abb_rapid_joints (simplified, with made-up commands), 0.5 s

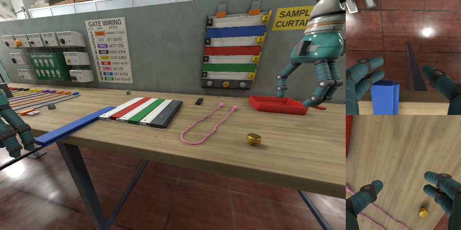R joints 73 65 -47 82 -97 100 23, 532 -340 964, -1 0 -100, -99 -14 1, 63, tips 0 -41 146, 12 40 146, -12 39 147. L joints 48 77 -38 105 -98 89 109, 432 372 878, 0 -2 -100, 29 96 -1, 60, tips 0 39 145, 12 -38 146, -12 -38 146. Torso joints 470. Base. Head 0 24. Camera 200 0 1055, 91 0 -41, 0 -100 0
T_ROB_R: MoveAbsJ [73.4,65.0,-47.1,82.3,-96.5,99.9,23.2], v10, fine, tool0;
T_ROB_R: g_MoveTo 63.5;
T_ROB_R: Set_thumb [0.0,-40.9,145.6];
T_ROB_R: Set_index [11.5,39.9,146.3];
T_ROB_R: Set_middle [-11.5,39.5,146.6];
T_ROB_L: MoveAbsJ [47.8,76.6,-37.6,104.8,-98.2,88.7,109.4], v10, fine, tool0;
T_ROB_L: g_MoveTo 60.0;
T_ROB_L: Set_thumb [0.0,38.9,145.1];
T_ROB_L: Set_index [11.5,-38.2,146.4];
T_ROB_L: Set_middle [-11.5,-38.2,146.2];
Set_torso [470.3];
Set_base [0.0,0.0,0.0];
Set_head [-0.1,23.9];

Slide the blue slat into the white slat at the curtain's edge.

T_ROB_R: g_MoveTo 63.7;
T_ROB_R: Set_thumb [0.0,-41.2,145.6];
T_ROB_R: Set_index [11.5,39.6,146.2];
T_ROB_R: Set_middle [-11.5,39.8,146.6];
T_ROB_L: MoveAbsJ [56.6,67.7,-41.0,91.6,-101.3,92.4,105.0], v150, fine, tool0;
T_ROB_L: g_MoveTo 60.8;
T_ROB_L: Set_thumb [0.0,39.1,145.1];
T_ROB_L: Set_index [11.5,-38.4,146.4];
T_ROB_L: Set_middle [-11.5,-38.4,146.2];
Set_head [-0.3,23.9];
